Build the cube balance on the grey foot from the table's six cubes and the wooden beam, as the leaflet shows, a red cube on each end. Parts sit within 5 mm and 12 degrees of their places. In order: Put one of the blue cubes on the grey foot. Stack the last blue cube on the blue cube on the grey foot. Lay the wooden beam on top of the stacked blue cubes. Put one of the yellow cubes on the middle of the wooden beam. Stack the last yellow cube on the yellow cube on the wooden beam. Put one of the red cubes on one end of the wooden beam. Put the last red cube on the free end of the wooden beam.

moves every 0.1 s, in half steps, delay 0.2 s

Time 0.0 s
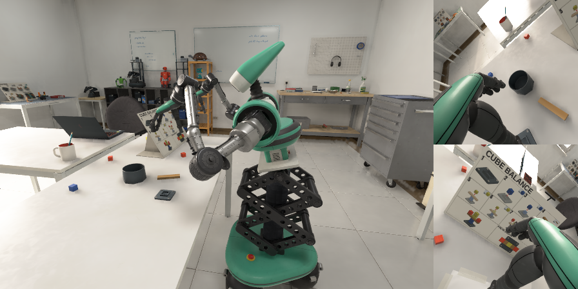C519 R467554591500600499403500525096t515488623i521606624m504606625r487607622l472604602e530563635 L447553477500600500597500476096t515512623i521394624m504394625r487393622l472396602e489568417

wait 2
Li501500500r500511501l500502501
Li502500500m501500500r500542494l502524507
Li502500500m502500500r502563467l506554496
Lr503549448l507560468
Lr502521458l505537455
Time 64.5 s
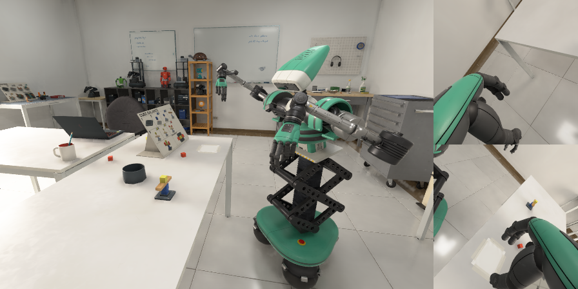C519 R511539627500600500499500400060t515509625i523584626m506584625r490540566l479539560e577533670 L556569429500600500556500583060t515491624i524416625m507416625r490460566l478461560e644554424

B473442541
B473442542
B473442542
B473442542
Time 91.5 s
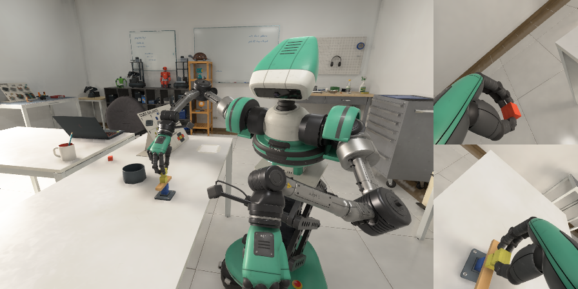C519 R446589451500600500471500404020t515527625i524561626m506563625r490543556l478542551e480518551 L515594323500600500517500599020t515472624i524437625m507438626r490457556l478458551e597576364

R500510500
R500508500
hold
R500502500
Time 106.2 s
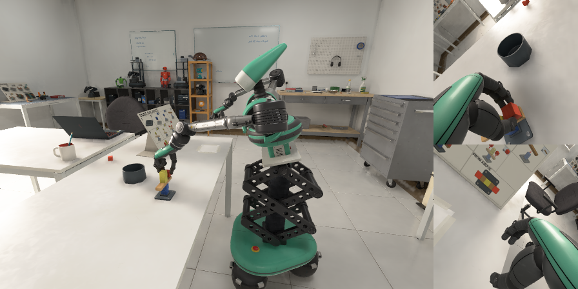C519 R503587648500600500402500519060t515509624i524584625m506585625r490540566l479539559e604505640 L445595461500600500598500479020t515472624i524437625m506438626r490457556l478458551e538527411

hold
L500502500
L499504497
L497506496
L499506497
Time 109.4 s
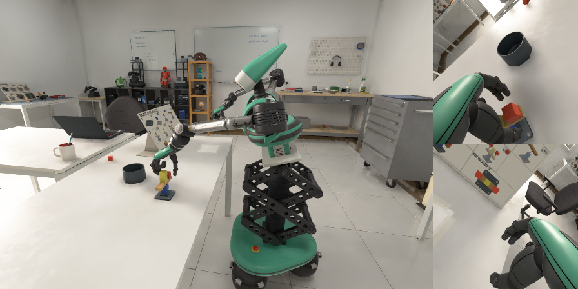C519 R503587648500600500402500519060t515509624i524584625m506585625r490540566l479539559e604505640 L445596461500600500598500479058t515490625i524417626m507417625r490460563l478461557e538528411

hold
L500492500r500500502l501500501
L500480500
L501470487
L499470465
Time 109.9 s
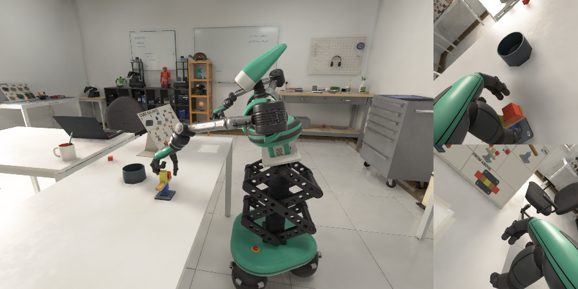C519 R503587648500600500402500519060t515509624i524584625m506585625r490540566l479539559e604505640 L445595461500600500598500479060t515490625i523416626m507416625r490459566l479461559e538528411

L497478436
L494492409
L494506393
L493512386
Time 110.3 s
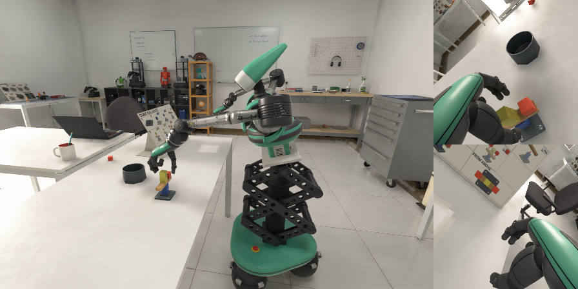C519 R503587648500600500402500519060t515509624i524584625m506585625r490540566l479539559e604505640 L444590452500600500598500479060t515490625i523416626m507416625r490459566l479461560e542523412

L493514386
L492516388
L492518388
L492518388499502502500
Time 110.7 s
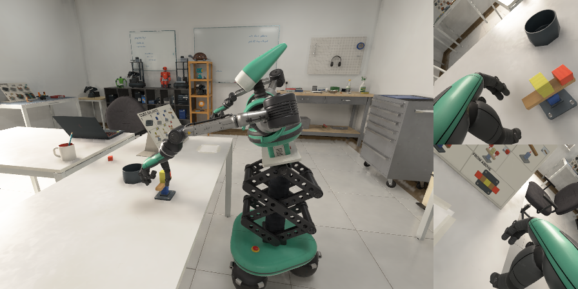C519 R503587648500600500402500519060t515509624i524584625m506585625r490540566l479539559e604505640 L443592429500600500598500480060t515490625i523416626m507416625r490459566l479461560e546523412

L492516388
L493518390
L494518389
L492518388
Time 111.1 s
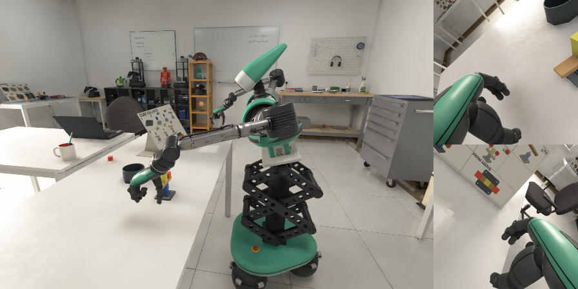C519 R503587648500600500402500519060t515509624i524584625m506585625r490540566l479539559e604505640 L441596406500600501598501479060t515490625i523416626m507416625r490459566l479461560e546529410

L490516387
L490516387
L492512399
L495510419497500501500
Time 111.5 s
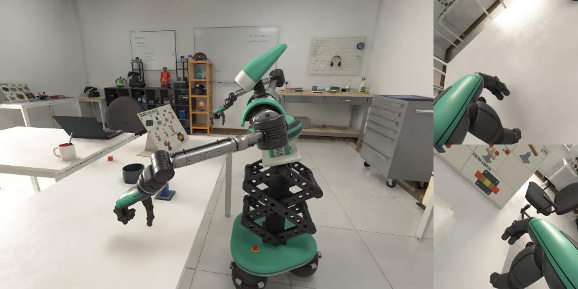C519 R503587648500600500402500519060t515509624i524584625m506585625r490540566l479539559e604505640 L439599383500600501598500479060t515490625i523416626m507416625r490459566l479461560e539538409

L497506448
L499502477
hold
L500498500
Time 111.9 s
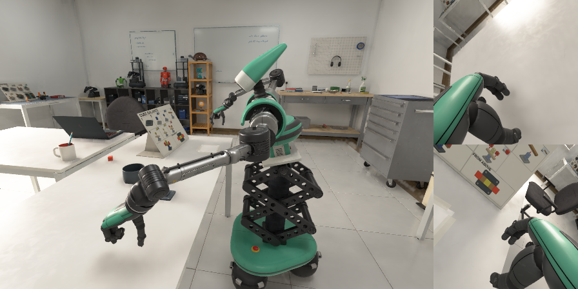C519 R503587648500600500402500519060t515509624i524584625m506585625r490540566l479539559e604505640 L438602369499600500598501478060t515490625i523416626m507416625r490459566l479461560e528548411

hold
hold
B500500498
B500502491
B500505482
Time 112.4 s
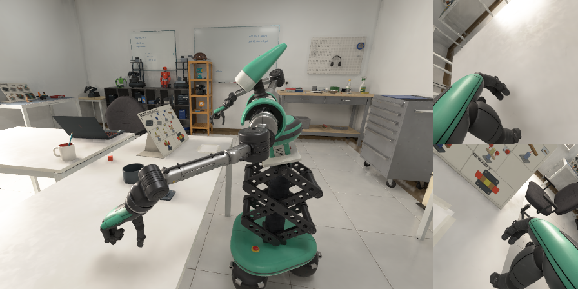C519 R503587648500600500402500519060t515509624i524584625m506585625r490540566l479539559e604505640 L438602369500600500598500479060t515490625i523416626m507416625r490459566l479461560e527548411

B501507472
B501509463
B501512453
B501515445
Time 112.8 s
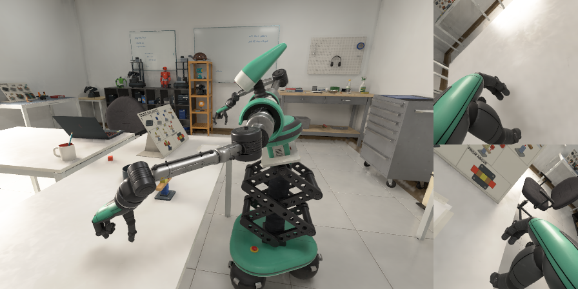C519 R509587651500600500403500524060t515509624i524584625m506585625r490540566l479539559e609505637 L429601376499600500596501473060t515490625i523416626m507416625r490459566l479461560e522548412

B502516437
B502517431
B503519425
B503521420
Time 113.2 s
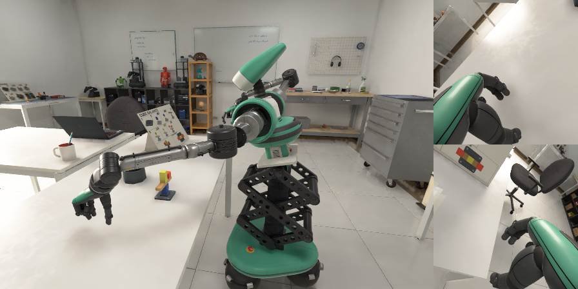C519 R528587655500600500408500540060t515509624i524584625m506585625r490540566l479539559e623505627 L404602397499600500591501458060t515490625i523416626m507416625r490459566l479461560e503548417

B503522416
B503522414
B503522413
B503522413
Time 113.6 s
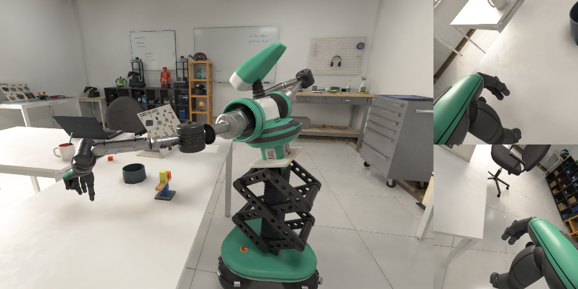C519 R554587656500600500420500559060t515509624i524584625m506585625r490540566l479539559e640505608 L375602433500600500579500438060t515490625i523416626m507416625r490459566l479461560e477548430

B503522414
B503521416
B503520419
B503519424
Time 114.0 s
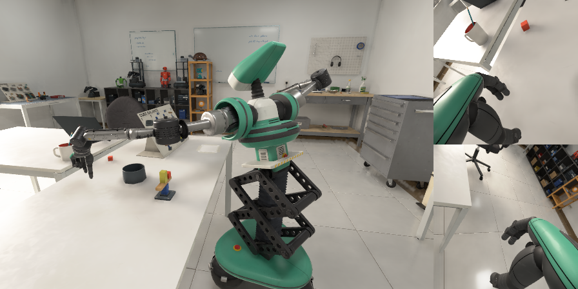C519 R582587651500600500436500577060t515509624i524584625m506585625r490540566l479539559e653505583 L354601478500600500561500421060t515490625i523416626m507416625r490459566l479461560e452548450

B502518430
B502516437
B502515444
B501513452
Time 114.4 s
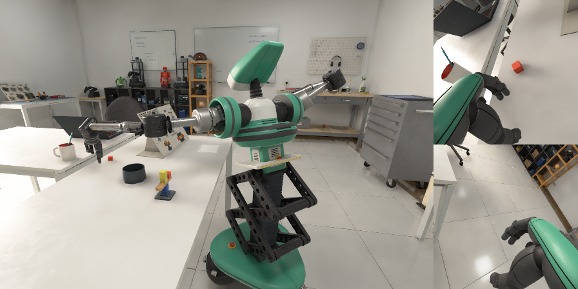C519 R604587641500600500454500589060t515509624i524584625m506585625r490540566l479539559e660505559 L345602519500600500544500410060t515490625i523416626m507416625r490459566l479461560e435548473

B501510461
B501507471
B501505480
hold
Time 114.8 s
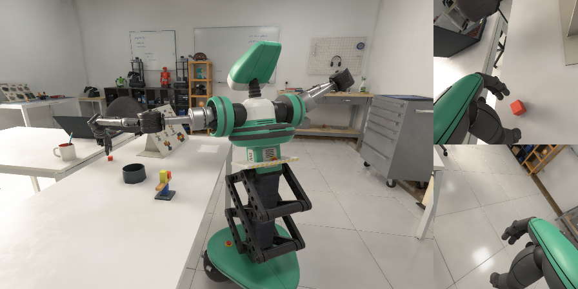C519 R616587633500600500466500594060t515509624i524584625m506585625r490540566l479539559e662505543 L344602545500600500532500405060t515490625i523416626m507416625r490459566l479461560e426548489

hold
hold
hold
hold
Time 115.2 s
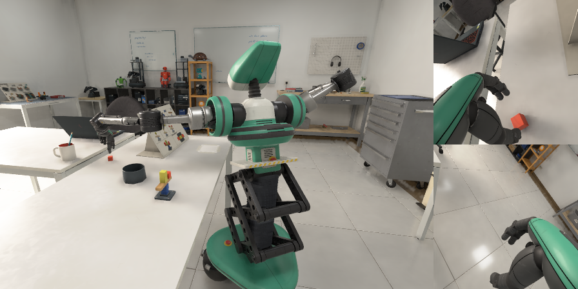C519 R619587631500600500468500595060t515509624i524584625m506585625r490540566l479539559e662505539 L344602550500600500529500404060t515490625i523416626m507416625r490459566l479461560e425548494

L495518488500496500500t500499500i500501500m500502500
L489536478500492500500t500494500i500507500m500505500
L490548481t500490500i500510500
L498546492t500496500i500505500m500505500
L503536499t500496500i500504500m500505500
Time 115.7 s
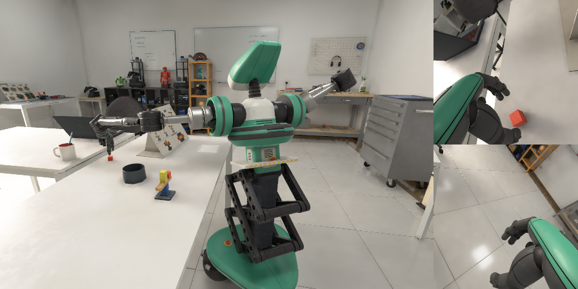C519 R619587631500600500468500595060t515509624i524584625m506585625r490540566l479539559e662505539 L343605548500600500532500405056t515489625i523418626m507418625r490459566l479461560e425548493

L500522500t500500499i500501500m499500500
L500510500t501495499i500504499m500501499r500500499l500500499
Lt500499500i500501500m500502500r500501500l500501500
L500500500t500498500i500502500m500502500l500501500
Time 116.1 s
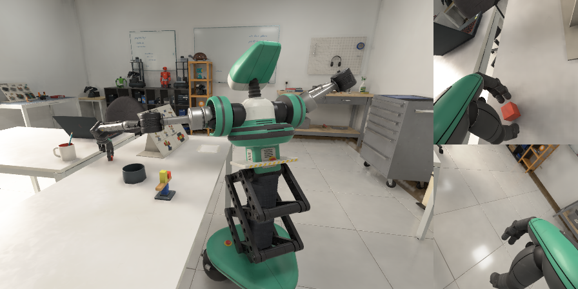C519 R619587631500600500468500595060t515509624i524584625m506585625r490540566l479539559e662505539 L343612547500600500533500405043t515482624i523425626m506423625r490459566l479461560e425551494

Lt500494500i500503500m500503500r500500498l500500499
Lt500497500i500502500m500503500r500499500l500499500
Lt500496500i500505500m500504500
Lt500497500m500504500r500500501
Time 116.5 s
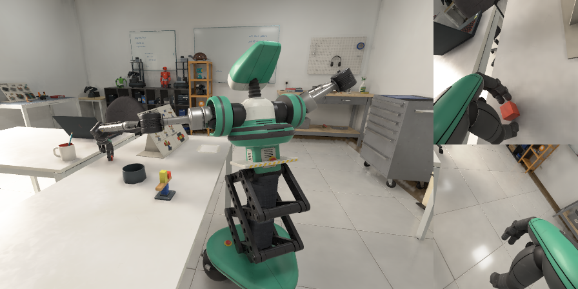C519 R619587631500600500468500595060t515509624i524584625m506585625r490540566l479539559e662505539 L343613547499600500533500405038t515479624i523428625m506425625r490460566l478461559e425551495

Li500505500m500504500
Lt500497500i500505500m500504500
Lt500497500i500505500m500504500
Lt500496500i500505500m500504500
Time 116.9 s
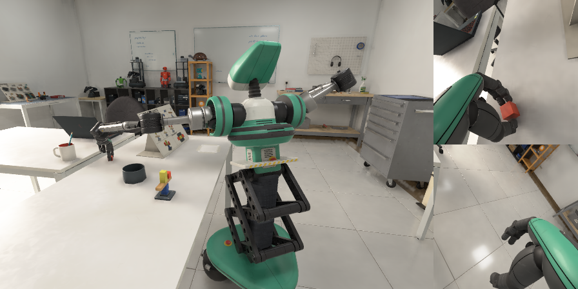C519 R619587631500600500468500595060t515509624i524584625m506585625r490540566l479539559e662505539 L343613547499600500533500405028t515475624i523433625m506430625r490460566l478461559e425551495

Lt500501500i500501500m500504500
Lm500504501
Lm500504501
L501498498t500497500i500502500m500500499
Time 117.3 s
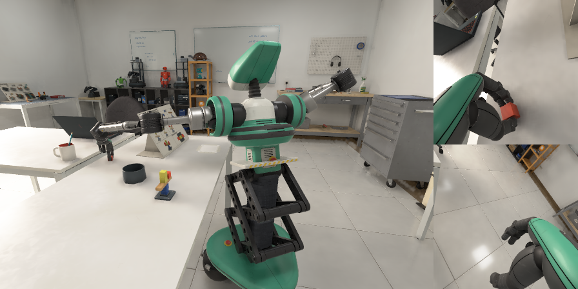C519 R619587631500600500468500595060t515509624i524584625m506585625r490540566l479539559e662505539 L343613547499600500533500405022t515473624i524437626m506435625r490460566l478461559e425551495

L501488498t500492498i500504499m500501498r500500499l501500499
L500476500t501488497i499506498m500503498r500500497l501500497
L498454499t501488497i499506498m500505498
L500436500r500500497l501500497
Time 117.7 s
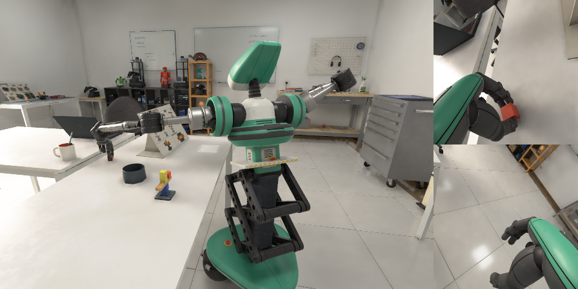C519 R619587631500600500468500595060t515509624i524584625m506585625r490540566l479539559e662505539 L343612547499600500533500405022t515473624i524437626m506436625r490460566l479461559e425550494

L500418500r500500497
L499408502l500500498
L497402501r500500497l500500498
L499406502
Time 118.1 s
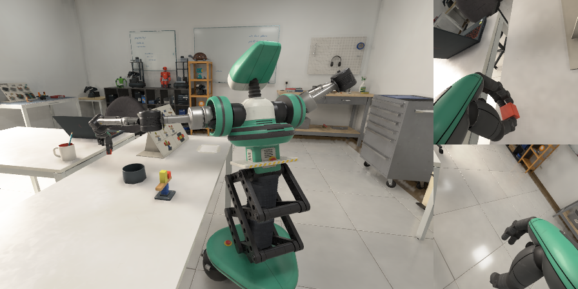C519 R619587631500600500468500595060t515509624i524584625m506585625r490540566l479539559e662505539 L343601547499600500533500405020t515472624i523438625m506437625r490460562l479460556e425547492

L500430500i499506498r500499497l500499498
L501456498
L500482500
Lr500499498l500499499
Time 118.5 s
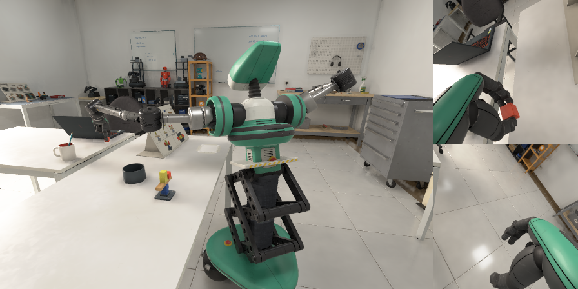C519 R619587631500600500468500595060t515509624i524584625m506585625r490540566l479539559e662505539 L342583547500600500533501406020t515472624i523438625m506437625r490460559l479460553e424546494

L500500500
hold
Lr499499499l500499499
hold
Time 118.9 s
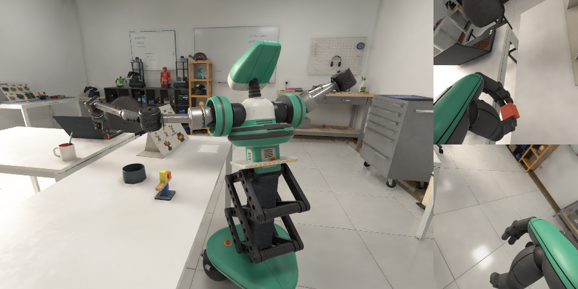C519 R619587631500600500468500595060t515509624i524584625m506585625r490540566l479539559e662505539 L343580547500600500533500406020t515472624i523438625m506437625r490458556l478459551e424546495

hold
L501498503
hold
hold
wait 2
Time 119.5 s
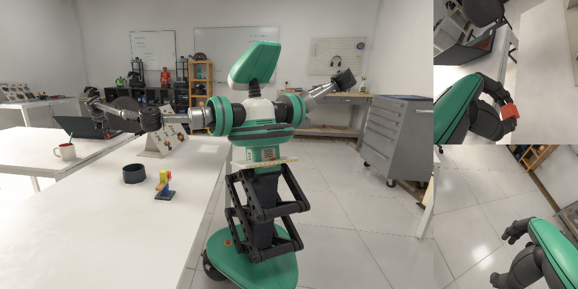C519 R619587631500600500468500595060t515509624i524584625m506585625r490540566l479539559e662505539 L343580548500600500533500406020t515472624i523438625m506437625r489458556l478458551e424546495

B499496506
B498488517
B497479530
B496471541
B495463553
B495456563
